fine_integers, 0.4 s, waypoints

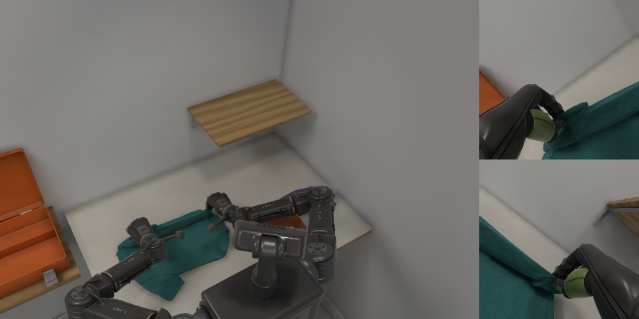R 569 -158 51, 46 1 -89, 89 2 47, 0, tips 13 42 124, 20 53 126, 4 53 126, -13 47 122, -27 49 109. L 590 122 68, 47 -1 -88, -88 1 -47, 0, tips 16 -43 122, 20 -58 125, 5 -58 124, -13 -54 122, -28 -56 109. Base. Camera -413 401 1429, 59 -41 -70, -54 -84 5
56918,-15773,5077,19331,19732,4870,0,1284,4154,12437,2015,5339,12619,401,5256,12602,-1281,4705,12177,-2722,4879,10947,58982,12233,6780,-19406,19551,-4977,19,1604,-4270,12186,2028,-5799,12499,461,-5778,12442,-1265,-5386,12196,-2761,-5559,10908,0,0,0

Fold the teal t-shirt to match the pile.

55308,-15698,3677,19106,19510,5176,0,1724,6267,11587,2032,3871,12060,464,4481,12219,-1278,4759,12170,-2801,4961,10942,57095,12246,4580,-19156,19310,-5346,15,1692,-5386,11676,1992,-4824,12154,475,-5421,12292,-1263,-5366,12191,-2754,-5555,10910,-55,74,5
